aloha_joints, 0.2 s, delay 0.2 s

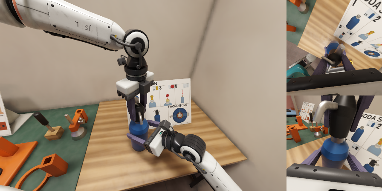R joints 25 16 -49 117 -140 55 -7, 417 134 128, 34 83 -44, 93 -38 0, 93. L joints 139 25 -128 106 -49 71 124, 412 122 244, 0 0 -100, 91 -42 0, 49. Torso joints 318. Base. Camera 153 24 542, 77 23 -60, 28 -96 0
[2.421, 0.440, -2.232, 1.847, -0.862, 1.231, 2.159, 0.38, 0.428, 0.284, -0.851, 2.050, -2.436, 0.953, -0.127, 0.73, 0.318, 0.000, 0.000, 0.000]

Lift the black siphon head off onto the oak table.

[2.417, 0.442, -2.230, 1.841, -0.857, 1.238, 2.151, 0.59, 0.427, 0.285, -0.852, 2.046, -2.437, 0.955, -0.128, 0.65, 0.318, 0.000, 0.000, 0.000]
